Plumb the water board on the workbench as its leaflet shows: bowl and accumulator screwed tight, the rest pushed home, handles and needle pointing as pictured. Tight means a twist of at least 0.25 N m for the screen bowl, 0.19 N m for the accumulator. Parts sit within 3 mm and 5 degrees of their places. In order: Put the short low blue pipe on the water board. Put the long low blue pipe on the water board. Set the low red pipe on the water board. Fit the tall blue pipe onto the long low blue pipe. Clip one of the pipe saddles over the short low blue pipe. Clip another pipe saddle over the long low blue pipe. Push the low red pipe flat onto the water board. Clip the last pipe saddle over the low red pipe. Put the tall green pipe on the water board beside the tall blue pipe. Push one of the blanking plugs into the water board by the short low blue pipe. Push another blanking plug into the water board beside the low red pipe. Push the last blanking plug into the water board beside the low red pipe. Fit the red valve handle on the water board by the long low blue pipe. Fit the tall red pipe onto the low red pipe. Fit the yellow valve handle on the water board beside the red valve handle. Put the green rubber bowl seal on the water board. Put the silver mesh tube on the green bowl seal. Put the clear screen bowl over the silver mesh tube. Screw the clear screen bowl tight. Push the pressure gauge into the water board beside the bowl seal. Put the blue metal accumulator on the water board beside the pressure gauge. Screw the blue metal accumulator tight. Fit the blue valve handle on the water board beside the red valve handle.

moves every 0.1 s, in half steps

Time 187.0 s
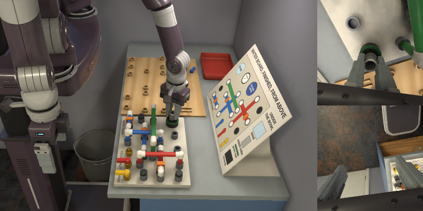C539 R447646381500600500499500600094e446520391 L526690471500600500414500551023e496573489

hold
hold
hold
L500500502
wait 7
L498498502500500500540
L498498502500500500540
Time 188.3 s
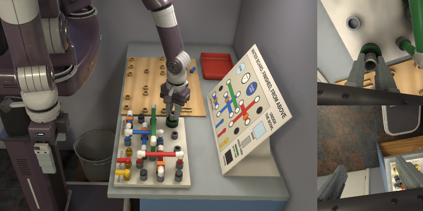C539 R447646381500600500499500600094e446520391 L526690471500600500414500551023e496573489

L500500502500500500540
L500500502500500500540
L498498502500500500540
L498498502500500500540
L500500502500500500540
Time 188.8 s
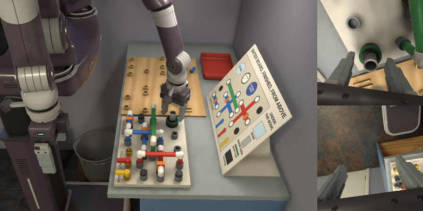C539 R447646381500600500499500600094e446520391 L526690471500600501414499551063e496573489

hold
L498496502
L496480502
L498462504
